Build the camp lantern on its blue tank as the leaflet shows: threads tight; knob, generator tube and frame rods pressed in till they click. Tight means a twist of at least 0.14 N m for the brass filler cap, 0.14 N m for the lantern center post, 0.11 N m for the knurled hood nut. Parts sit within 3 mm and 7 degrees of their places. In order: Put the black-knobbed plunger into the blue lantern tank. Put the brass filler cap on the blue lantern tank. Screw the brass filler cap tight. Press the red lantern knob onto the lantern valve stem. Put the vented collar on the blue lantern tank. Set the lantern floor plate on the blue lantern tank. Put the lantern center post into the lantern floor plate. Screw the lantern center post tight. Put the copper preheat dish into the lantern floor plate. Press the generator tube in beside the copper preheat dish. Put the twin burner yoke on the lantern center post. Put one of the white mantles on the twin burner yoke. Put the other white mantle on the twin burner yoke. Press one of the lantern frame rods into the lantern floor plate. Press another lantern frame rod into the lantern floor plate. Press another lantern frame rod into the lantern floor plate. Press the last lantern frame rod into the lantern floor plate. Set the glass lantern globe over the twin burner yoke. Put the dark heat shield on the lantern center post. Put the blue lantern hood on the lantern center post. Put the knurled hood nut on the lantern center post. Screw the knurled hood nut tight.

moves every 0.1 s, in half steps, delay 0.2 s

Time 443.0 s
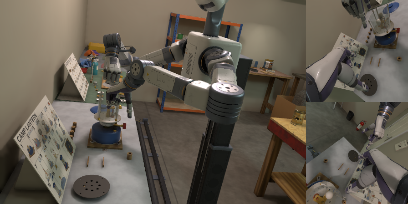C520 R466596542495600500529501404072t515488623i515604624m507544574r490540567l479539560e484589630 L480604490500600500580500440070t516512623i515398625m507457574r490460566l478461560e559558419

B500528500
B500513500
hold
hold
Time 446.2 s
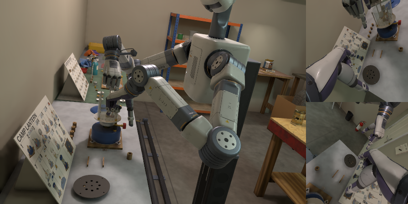C520 R468596530495600499529501404072t515488623i515604624m507544574r490540567l479539560e486589617 L482604478500600500580500440071t516512623i515396624m507457574r490460566l478461560e559593421

hold
hold
hold
hold
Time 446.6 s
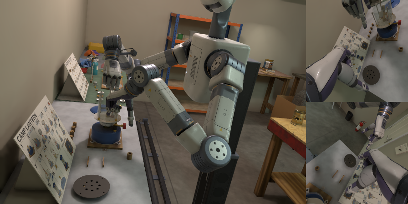C520 R468596530495600499529501404072t515488623i515604624m507544574r490540567l479539560e486589617 L482604478500600500580500440071t516512623i515396624m507457574r490460566l478461560e558600426

hold
hold
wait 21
R497518491501512498500t500513501i500493501 L495522490503492499500t500487502i500507501
R494538479502524494500t500517501i500488501 L490546480506482496500t500482502i500512501
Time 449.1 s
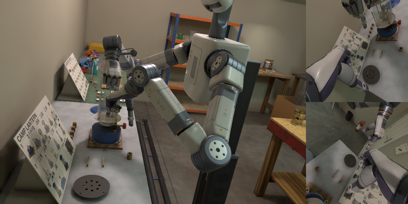C520 R468596530495600499529501404072t515488623i515604624m507544574r490540567l479539560e486589617 L482604478500600500580500440071t516512623i515396624m507457574r490460566l478461560e557600426

R491560465501540490500t500516501i500488501 L484574467511470493500i500512500
R487574456500550487500t500514500 L478592459515460494500t500488500
R487586451498558487500t500507500i500492499 L476608452516456495500t499489500i499508499e557542532
R487590451498560487500t500506500i500490499 L477612450516454495500t499494500i499511500e552544539
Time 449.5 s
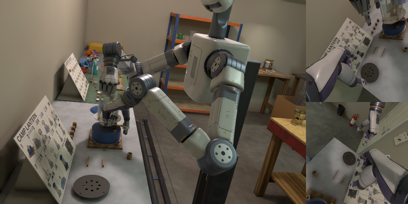C520 R466608524502600501504501400046t515506624i516591626m507544574r490540567l479539560e490595615 L479617473503600507590500457046t516494625i515410625m507457574r490460566l478461560e566605428

R487590451496560486500t500505500i500490499 L477614450516452495500t500495500i500506500e545540542
R487590451496560488500t500508500i500497500r500501499l500500499 L475614449518452497500i500505500e537538546
R485590451494562487500t500503500i500498500l500501500 L477616450517452499500t500497500i501503500m500500499l501500499e531540553
R485590451491562489500t500505500i500492500m500500499l500500499 L477614450516454501500t500499500i500502500m499500500l501500500
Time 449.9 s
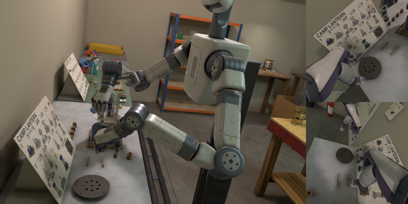C520 R464626514512599496462501407033t515514624i516580625m507544574r490540567l479539560e497605609 L474640463503598521599500489034t515487625i515419625m507457574r490460566l478461560e575613437

R487592451491562490500t500498500i500499500m500499500l501500500 L480610453516456501500t500498500i501504500
R488590454490560492500 L482600460514460503500t500500499i500499500m500500501
R488588454488560492500m500500501 L487578475508474503500i500499500
R488590454487560494500 L493556489t500501500
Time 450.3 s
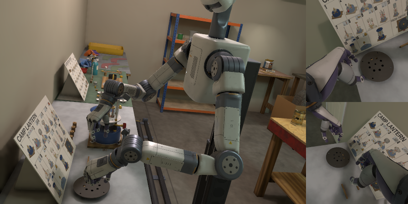C520 R461645503516597484427501432030t515515624i515578625m507543574r490541566l479539559e508615600 L469663454494594532598499520030t515485624i515422625m506457574r490460566l479461560e578620447

R490590454487560496500 L497528497499496502500
R493586458489554496500e541516448
R497570472492536499500e509500473
R496554488496520501500e493494489
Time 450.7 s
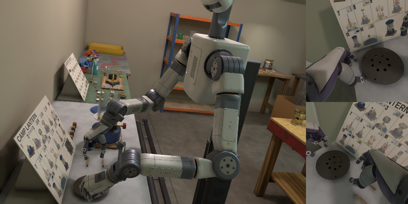C520 R459663494512595470406501466033t515514624i515580625m507544575r490541566l479539559e519621588 L468670452492594533597500525032t515486624i515421625m506457575r490460566l479461560e578622450

R496530499e494498498
R498512499
hold
hold
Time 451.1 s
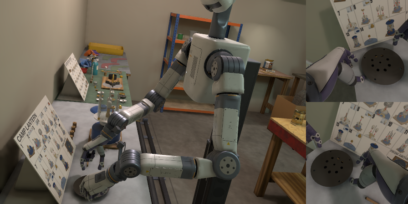C520 R458670492509594467403500475033t515514624i515580625m507544575r490541566l479539559e518620587 L468670453492594533597500525032t515486624i515421625m506457575r490460566l479461560e578622450

R500510500 L501510498
R499520502e493496502 L501522498
R501528503e488494504 L500528500
R499528502e489494503 L500528500
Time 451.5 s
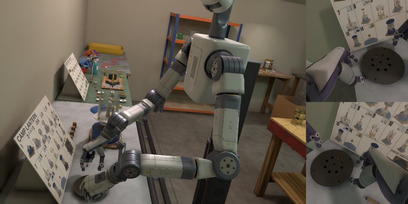C520 R458672492509594467403500475033t515514624i515580625m507544575r490541566l479539559e518620587 L468672452491594533597500525032t515486624i515421625m506457575r490460566l479461560e578622450

R500524500e491494501 L499522502
R500514500e489494501 L500514500
R500506500 L500506500
R501502498
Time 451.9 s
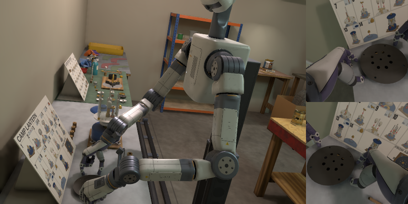C520 R458677492509594467403500475033t515514624i515580625m507544575r490541566l479539559e515619588 L468677452492594533597500525032t515486624i515421625m506457575r490460566l479461560e577622451

R503500492 L498502506
R502498488e490492492 L496500511
R503498486e485490493 L497500516
R502500488e485490493 L497500514
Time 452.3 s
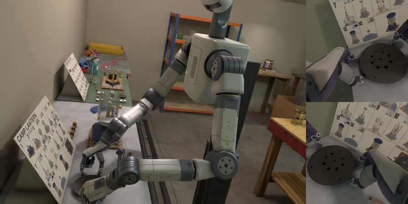C520 R459677490509594467403500475033t515514624i515580625m507544575r490541566l479539559e515618587 L468677453491594533597500525032t515486624i515421625m506457575r490460566l479461560e577623452

Re493496496
Ri500499500 L499500504
hold
Lt502500500i500501500
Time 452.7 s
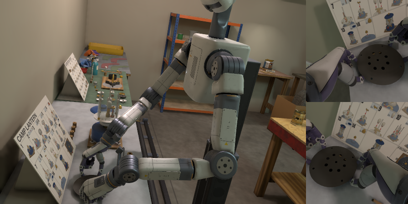C520 R459677489509594467403500475033t514514624i515580625m507544575r490541566l479539559e513617586 L468677455492594533597500525033t514486624i515420625m506457575r490460566l479461560e577623453

R501500496t502501501
R501498496 L499496504i501501500
R501492496i500499501e488492504 L499492504t503499500
R503478499e477488511 L499478504
R502462501t503501500e477488518 L500464506
R502446513i501498500e484492530 L500448519t504499500
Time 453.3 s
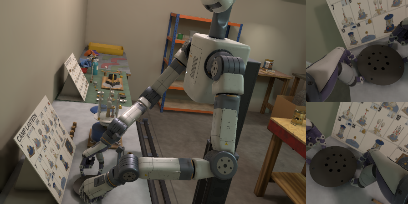C520 R459676489508594467403500475033t514514625i514580626m507544575r490541566l479539559e510616587 L467675455491594533597500525033t514486624i515420625m506457575r490460566l479461560e577623453

R503436528500502500500e486496542 L499438535
R501432542t503501500 L496434549500502500500i501501501
R502432551t504502499 L495434558500504500500
R501432555498500499500i501499499 L494432561i501502501
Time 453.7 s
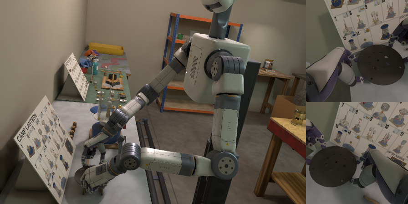C520 R459664495508594467403500476033t514514625i514579626m507544575r490541566l479539559e507615596 L467664460492594533597500525033t514486624i515420625m506457575r490460566l479461560e577623453

R501432555498502499500 L496432562502502501500
R501432553 L496432562502502501500t504499501i500502500
R501432553501502498500 L496432562503504499500i500502499
R501432555i501498500 L496430562
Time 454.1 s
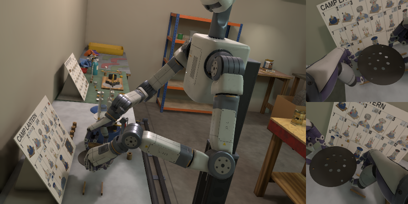C520 R458650507507594467403500478033t514514624i515580625m507544575r490541566l479539559e506613608 L467650472492594533597501523033t514486624i515421626m506457575r490460566l479461560e575624456

R501432555500502500500 L496432562
R501432555t504502501 L496432562500502500500t504498500
R502430556498502499500i501498501 L496432562500504500500i501501500
R501430555 L496432562
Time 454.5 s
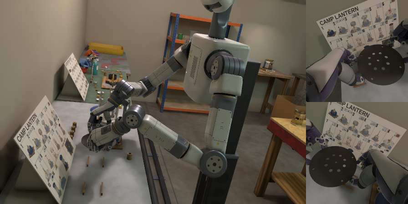C520 R458637519507594467402500479033t514514624i515580625m507544575r490541566l479539559e504610618 L466636484493594533598500522033t514487625i515421625m506457575r490460566l479461560e568625459

R501432553t505502500 L496432562502504501500t505498499
R501434553500502500500t505501500 L496432562i501501500
R501432555 L495432564
R501432555500502500500 L495432564500502500500
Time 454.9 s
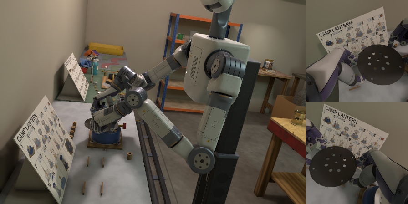C520 R458623531506594467402500481032t515514625i515580626m507544575r490541566l479539559e503605628 L465623495493594533598500520032t515486624i515421625m506457575r490460566l479461560e557625463

R502432556 L497434565500504500500i500501500
R502438558499502497500i501497499 L497438566e429478516
R500440563 L495440572e425466498
R501448568500502500500 L495448577503504499500e425460492
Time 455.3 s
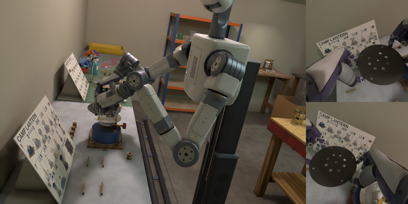C520 R458609543506594466402500483033t515514624i515579626m507544575r490541566l479539559e502599637 L464609508494594533598500518033t515486624i515421625m506457575r490460566l479461560e544623468

R501456572t505502500 L496456581t505497501i501501500e426458494
R503466579 L497466585500504500500e428456501
R502474581498502499500 L497474590e434456507
R501482585 L497482592502502501500e437456513
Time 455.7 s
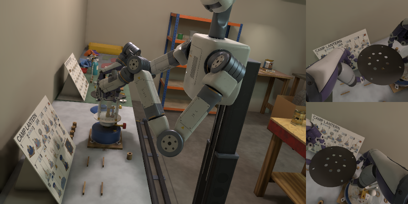C520 R458600559505594467401500484033t515514624i515579625m507544575r490541566l479539559e505592649 L463600523494594533599500516032t514486625i515420625m506457575r490460566l479461560e529614466

R499490584 L497488592502502501500e442456516
R500494582500502500500 L497496592503504499500t506498500e444454521
R501498585 L494498593i501502500e445452526
R501500585i500498501 L496500594502502501500e446452530
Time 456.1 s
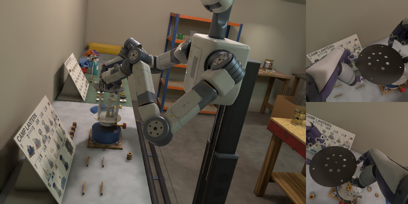C520 R457598577505594466401500486033t515514624i515579625m507544575r490541566l479539559e516584665 L463598541495594533599500515032t514485625i515420625m506457575r490460566l479461560e517605469

R501504580498502499500t505503500 L498504588e450450530
R502516558 L497516565502502501500e468462515
R503528528 L498528537e484476499
R503524505 L499524515e494490494
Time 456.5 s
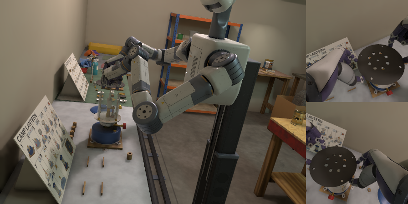C520 R457599593504594466401500487033t515514624i515579626m507544575r490541566l479539559e529573677 L462599557495594533599500514032t515486625i515420625m506457575r490460566l479461560e507596474

R501510496 Lt507498499
Li501503500
R503500497500500500500i501498499
Lt506498500
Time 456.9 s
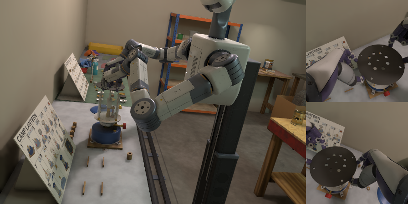C520 R457602594505594466401500487032t515514624i514579626m507544575r490541566l479539559e531572678 L462603558496594534599500513032t515486624i515420625m506457575r490460566l479461560e507594472

R501498496i502498499 L503498505500500500500
hold
Li500502500
hold
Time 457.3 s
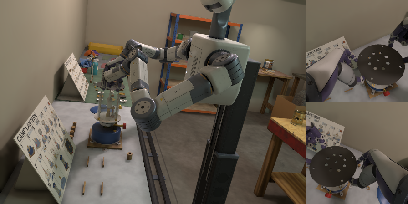C520 R457602594505594466401500487032t515514624i515579625m507544575r490541566l479539559e531572678 L462602559496594534599500513032t515486624i515421625m506457575r490460566l479461560e506594473

hold
R503500497 L500500506t506497501
L500502506
R501500496500500500500i500497501 L501502504502500501500i501502500
R501502496 L501504504
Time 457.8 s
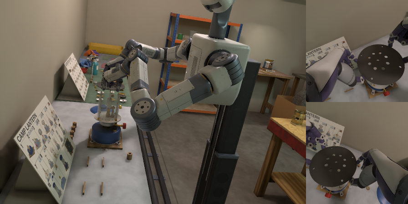C520 R457603594505594466401500487032t515514624i515580625m507544575r490541566l479539559e531572678 L462603559496594534599500513033t515486625i515421625m506457575r490460566l479461560e506594473

R502506494 L501506504
R502510494 L501510504
R501512496i501497500 L501510504
R503512497500500500500 L501512504
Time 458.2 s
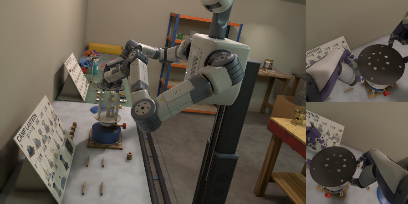C520 R457604594505594467401500487032t515514624i515579626m507544575r490541566l479539559e531573678 L462604559495594534599500513032t515486625i515421625m506457575r490460566l479461560e507595472

R504518495 L501518504
R504526495t506502499 L501526504t506497499
R502530494i501497499 L501530504
R502530494 L501530504
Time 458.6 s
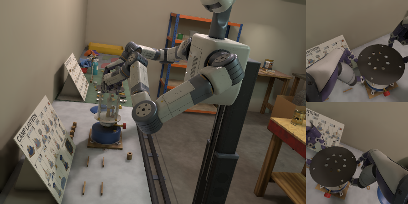C520 R457607594505594467401500487032t515514624i515579626m507544575r490541566l479539559e532574677 L462608559496594534599500513032t515486625i515421625m506457575r490460566l479461560e509597472

R502522494t506502500 L499522504
R502514494 L501514504
hold
hold
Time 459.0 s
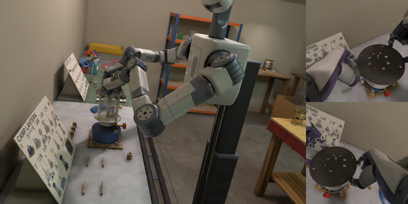C520 R457612594505594467401501487032t515514624i515579625m507544575r490541566l479539559e533575677 L462613559495594534599500513032t515486624i515421625m506457575r490460566l479461560e511599471

Rt506503501
hold
Lt505497501
R503502497499500502500i501498501 Li501502500
hold
R504502495497500501500 L503500505499500502500
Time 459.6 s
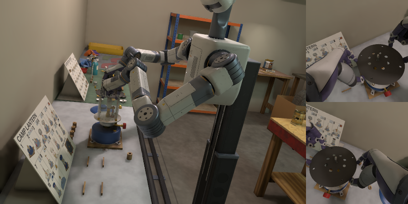C520 R457612594505594467401500487032t515514625i515579625m507544575r490541566l479539559e533575677 L462613559495594534599500513032t515486624i515421625m506457575r490460566l479461560e511599471

R502502494 Lt506498500
R502506494497498501500 L501504504
R502508494 L501508504
R502510494i501497499 L501510504
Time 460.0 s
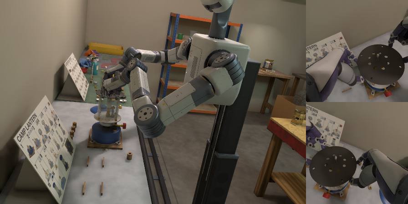C520 R457613594504594467401499487032t515514625i515579626m507544575r490541566l479539559e534575677 L462613559495594533599501513032t515486625i515421625m506457575r490460566l479461560e511599471

R502510494t505502500 L501508504
R502510494 L501508504
R502508494 L501508504t506498499
hold
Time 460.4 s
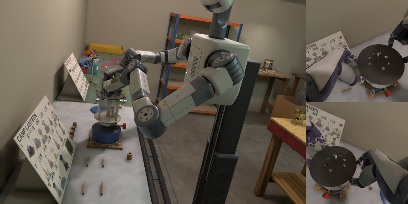C520 R457615594504594466401499487032t515514625i515579625m507544575r490541566l479539559e534576677 L462615559495594533599501513032t515486625i515421625m506457575r490460566l479461560e512600471

hold
hold
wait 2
R503500499 L501500503
R501500503 L503500499
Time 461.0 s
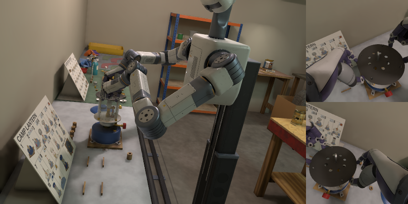C520 R457616594504594466401499487032t515514625i515579625m507544575r490541566l479539559e534576677 L462616559494594533599501513032t515486624i515421625m506457575r490460566l479461560e512601471

R501500504i501498501 L501500496t505497501
R500500506 L503500492
R499500508t502502500 L501500490
R499500510i499500500 L501500490t501499500i499499500
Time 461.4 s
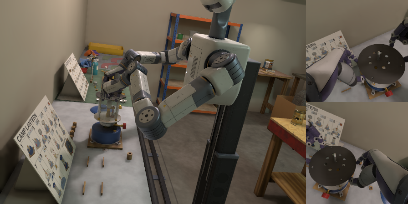C520 R457616595504594466401499486031t518515625i516578626m507544575r490541566l479539559e535575678 L462616558495594534599501513030t518484625i516422625m506457575r490460566l479461560e512601470

Rt498500500i499502500 L500500494t498501500
Rt496499500 Lt496502500
Rt497498500 Lt496502500i500499500
Rt498498500
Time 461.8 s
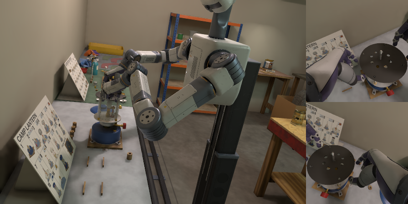C520 R457616597504594466401499486030t517516625i515579626m507544575r490541566l479539559e535573679 L462616556495594534599501513030t518484625i515421625m506457575r490460566l479461560e513601468

R500498500
R500484500
R500470500
R500466500
R502472501
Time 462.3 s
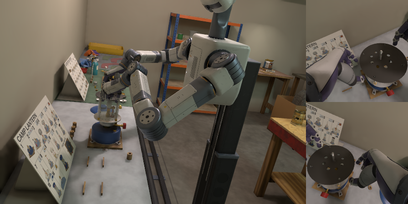C520 R457614597504594466401499487032t516514625i515579626m507544575r490541566l479539559e535572679 L462616556495594534599501513031t515485625i515421625m506457575r490460566l479461560e513601468

R500484500
R500494500
hold
hold
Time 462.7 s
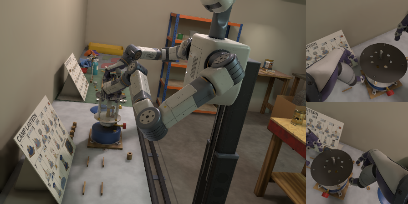C520 R457609597504594466401499487032t516514625i515579626m507544575r490541566l479539559e535571679 L462616556495594534599501513031t515485625i515421625m506457575r490460566l479461560e513601468

Rt499499500i500502500
Rt499494501i502508501m499501511
Rt499484501i504514501m498509532
Rt500478499i505521499m499537547
Rt501481498i506519498m501559538
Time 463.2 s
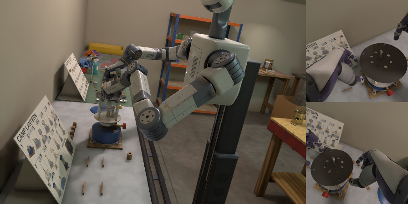C520 R457609597504594466401499486043t515508626i517587627m506544588r490541566l479539559e535571679 L462616556495594534599501513031t515485625i515421625m506457575r490460566l479461560e513601468

Rt501488497i505512497m502553518
hold
hold
hold
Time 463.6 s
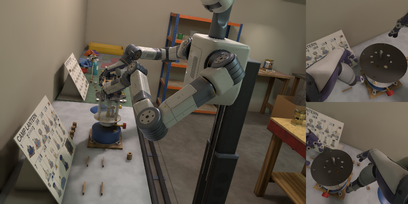C520 R457609597504594466401499486096t516488623i523603625m506604626r490541566l479539559e535571679 L462616556495594534599501513031t515485625i515421625m506457575r490460566l479461560e513601468

Rm500501500
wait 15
R496512520502500501500t500504501i500499500m500498500 L502478494500504500500t500498500i500502500e490484492
R488526542506498502500t500516502i500490500m500488500 L503456486497508501500t500496500i500504500m500500499
R481544570508494501500t499510502 L510456459494524500500t500491499i501508499m500500497r500500498l500500498
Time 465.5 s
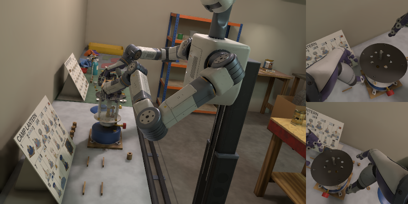C520 R457609597504594466401499486096t515488623i523603625m507606625r490541566l479539559e535570680 L462616556495594534599501513031t515485625i515421625m506457575r490460566l479461560e512600468

R480556586510492501500t499507501i501493499m500489500 L518474434488542498500t500497500i500502500m500500499r500500501l499500500
R476564597512492502500t500504500 L520484416485554499500t500501500i500499500m500500501r500500501l500500501
R475566599514492503500t500503500i500498500m500496500 L522488410485558501500l500500501
R475566601514492503500t500503500 L524492411486556504500
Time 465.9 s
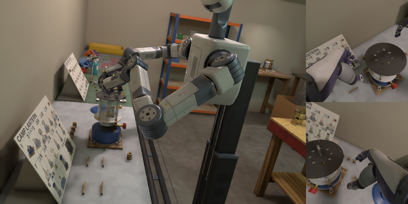C520 R453619613504596472402499482079t515499625i524592626m506593625r490541566l479539559e539561683 L465608546501596528600501491023t515479624i515426625m506457573r490460565l478461559e513593454

R474568603514494503500 L525492411486556504500
R473568605514492503500t500509500i500495500m500495499r500500498l500500499 L525492411485558506500
R475568601514492503500t500502500i500499500m500498500r499500500l499500500 L525490413487558506500
R476568604514492503500t500510500i500495500m500495500r500500498l500500499 L524492411489556509500e556450428
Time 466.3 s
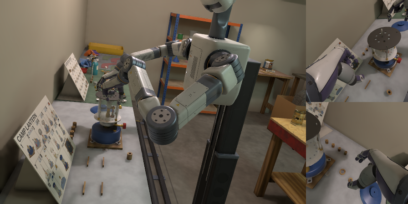C520 R448633634504598481403499477073t515502625i523590626m506590625r490541566l479539559e540562683 L471607527508598516588501452027t515482625i515424625m506457574r490460566l479461560e523585434

R476568604513492504500t500496500i500503500m500503501r500500501l500500501 L525492411489556509500e558454435
R475566601513492504500m500503500 L524494415490554509500
R475568601513492504500 L522494421492550510500
R476566597513492504500i500501500 L518496439493540508500
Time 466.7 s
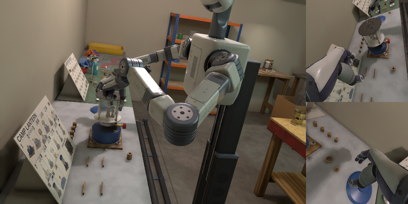C520 R442647656503599490404500471066t515508625i524588626m506588626r490540565l479539559e539572680 L476605509505600504562500421027t515482625i515424625m506457574r490460566l479461560e535576421

R477564587513492504500 L512496458496528505500
R485558558510494501500 L504500480
R493546527 L500502494500504500500
R497526508
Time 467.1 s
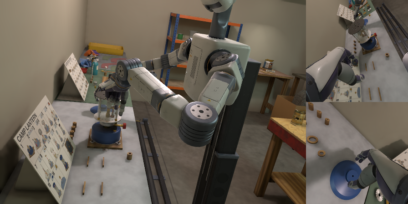C520 R438661675500600498406500466072t515503625i524590626m506590625r490541566l479539560e533585673 L479604497500600500540500408027t515482625i515424625m506457574r490460566l479461560e541573416

hold
hold
R502500501502500501500
L500500500
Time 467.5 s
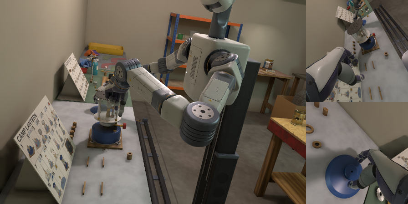C520 R437666677501600499406500465072t515503625i524590626m506590625r490541566l479539560e532587671 L479604497500600500540500408027t515482625i515424625m506457574r490460566l479461560e541573416

hold
R498502499
R498516499
R498530499
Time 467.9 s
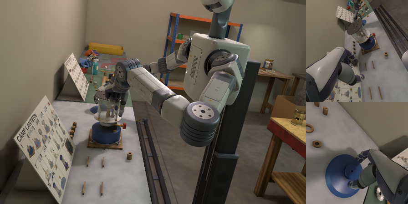C520 R437666677500600500406500465072t515503625i524590626m506590625r490541566l479539560e532587671 L479604497500600500540500408027t515482625i515424625m506457574r490460566l479461560e541573416

R498536499
R498532499
R500518500
R502506501
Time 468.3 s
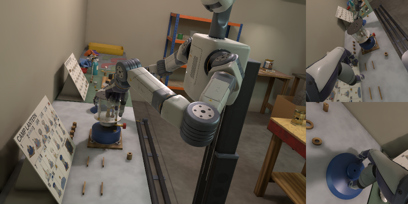C520 R437672677500600500406500465072t515503625i524590626m506590625r490541566l479539560e530591668 L479604497500600500540500408027t515482625i515424625m506457574r490460566l479461560e541573416

hold
hold
Rt500502500i500496500m500495500
hold
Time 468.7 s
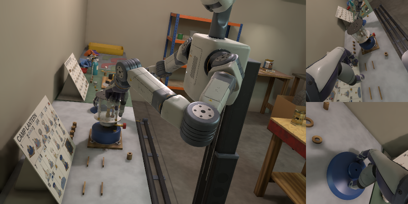C520 R437673677500600500406500465072t515503625i524590626m506590625r490541566l479539560e530592667 L479604497500600500540500408027t515482625i515424625m506457574r490460566l479461560e541573416

Ri500496500m500495500
Rt500502500i500496500m500495500
Rt500502500i500496500m500495500
Ri500496500m500495500
